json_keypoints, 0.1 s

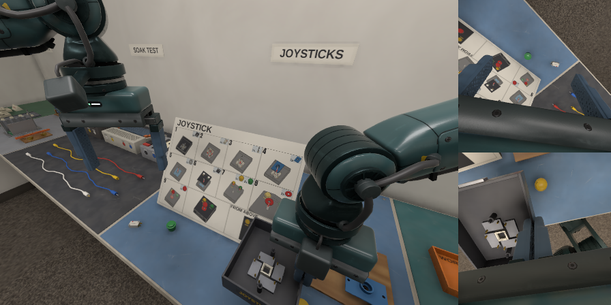R 266 -117 163, -1 -2 -100, -50 -87 2, 2. L 379 175 299, 0 0 -100, 0 100 0, 110. Base. Camera 120 1 472, 86 0 -51, 0 -100 0
{"right": {"points": [267.7, -114.8, 282.9, 271.9, -107.1, 162.7, 260.7, -126.5, 163.2]}, "left": {"points": [378.7, 175.2, 418.9, 378.6, 240.2, 298.9, 378.7, 110.2, 298.9]}, "base": [0.0, 0.0, 0.000]}

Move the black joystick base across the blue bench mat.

{"right": {"points": [267.6, -106.6, 222.9, 271.3, -98.3, 102.9, 261.2, -115.6, 103.0]}, "left": {"points": [378.4, 174.7, 419.1, 378.4, 239.7, 299.0, 378.5, 109.7, 299.1]}, "base": [-0.2, -0.1, 0.000]}
